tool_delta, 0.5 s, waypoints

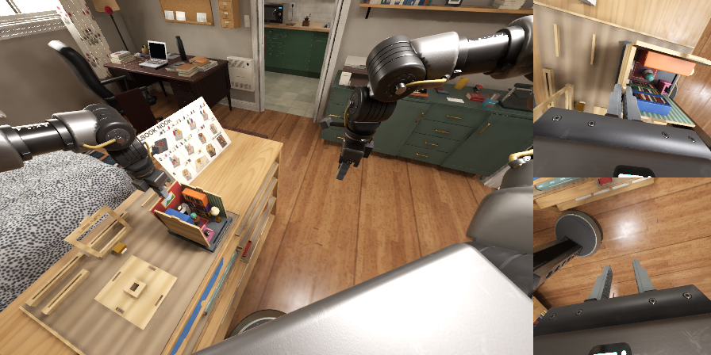R 226 398 386, 0 100 0, 38 0 93, 37. L -361 517 387, 2 100 5, 93 0 -37, 5. Base. Head -18 48. Camera 719, 0 74 67, 100 0 0

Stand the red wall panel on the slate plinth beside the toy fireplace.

R500500500 L509501514500494501495 B500500500 E500500
